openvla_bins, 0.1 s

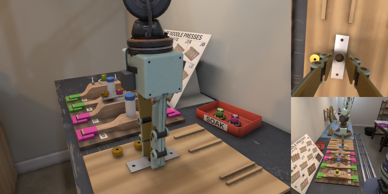R 18 131 497, 4 93 37, 42 32 -85, 36. Camera 329, -3 -93 -37

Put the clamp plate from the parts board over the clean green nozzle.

128 128 128 128 128 128 36
